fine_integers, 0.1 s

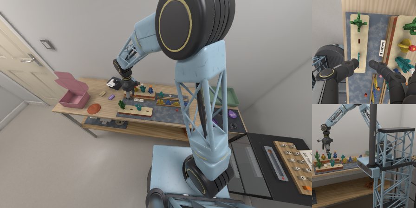R 534 433 1031, 2 1 -100, 100 -6 2, 24, tips 0 -25 176, 30 125 157, 0 22 178, -30 125 157. Camera 13 209 1650, 59 4 -81, 7 -100 0
53439,43300,103136,22796,21499,379,2422,0,-2516,17576,3035,12462,15697,0,2236,17805,-3034,12462,15697

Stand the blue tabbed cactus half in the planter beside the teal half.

54269,37145,103369,22793,21476,272,1495,0,-2184,17523,3034,12284,15860,0,1823,17655,-3034,12284,15860
